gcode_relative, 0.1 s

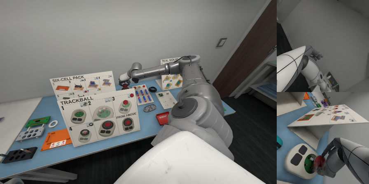R 665 -450 93, 26 -24 -93, 67 74 0, 26, tips 14 21 134, 17 78 136, 7 48 68, -11 47 60. L 458 414 513, 90 42 -9, 42 -91 0, 104, tips 9 10 133, 25 -112 135, 6 -113 135, -11 -113 131. Base. Head -46 43. Camera 113 -61 637, 50 -52 -69, -72 -70 0

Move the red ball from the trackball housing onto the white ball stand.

T1 G91 G1 X-5.0 Y-3.3 Z8.8 A0.6 B0.2 C-0.2 S10.0
